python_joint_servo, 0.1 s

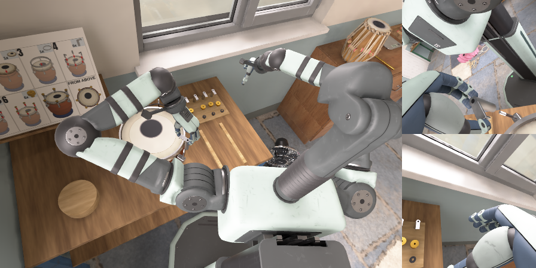R joints 127 2 53 76 50 -7 5, 626 -5 320, 5 23 -97, 98 -22 0, 81, tips 13 -10 103, 17 89 104, 3 90 105, -11 90 102. L joints 161 69 47 130 69 -65 -138, 270 240 348, -2 0 -100, 50 87 -1, 29, tips 13 -16 105, 20 -60 106, 5 -55 105, -8 -36 47. Torso joints 714. Base. Camera -144 272 1012, 54 -11 -83, 1 -99 13
right.servo_j([2.209, 0.039, 0.916, 1.320, 0.867, -0.123, 0.092])
right.gripper.move(0.081)
right.move_thumb(0.013, -0.010, 0.103)
right.move_index(0.017, 0.089, 0.104)
right.move_middle(0.003, 0.090, 0.105)
right.move_ring(-0.011, 0.090, 0.102)
left.servo_j([2.806, 1.199, 0.823, 2.261, 1.213, -1.140, -2.409])
left.gripper.move(0.029)
left.move_thumb(0.013, -0.016, 0.105)
left.move_index(0.020, -0.060, 0.106)
left.move_middle(0.005, -0.055, 0.105)
left.move_ring(-0.008, -0.036, 0.047)
torso.move(0.714)
base.move(0.000, 0.000, 0.000)

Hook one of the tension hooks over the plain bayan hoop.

left.servo_j([2.812, 1.201, 0.807, 2.250, 1.237, -1.138, -2.446])
left.gripper.move(0.014)
left.move_thumb(0.014, -0.028, 0.103)
left.move_index(0.019, -0.051, 0.104)
left.move_middle(0.005, -0.054, 0.105)
